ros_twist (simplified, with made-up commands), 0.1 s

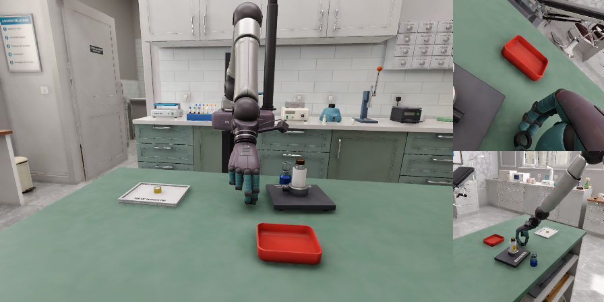R 644 85 863, 0 0 -100, 100 5 0, 19, tips 15 27 124, 24 61 126, 7 62 125, -10 41 59, -22 41 54. Camera 1222 88 1131, -96 -11 -25, -11 99 1

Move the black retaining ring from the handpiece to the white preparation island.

twist: {linear: {x: 0.003, y: 0.004, z: -0.012}, angular: {x: 0.00, y: 0.00, z: 0.00}}
gripper: {position: 0.004}
thumb: {thumb_x: 0.000, thumb_y: 0.000, thumb_z: 0.000}
index: {index_x: 0.000, index_y: 0.000, index_z: 0.000}
middle: {middle_x: 0.000, middle_y: 0.000, middle_z: 0.000}
ring: {ring_x: 0.000, ring_y: 0.000, ring_z: 0.000}
little: {little_x: 0.000, little_y: 0.000, little_z: 0.000}
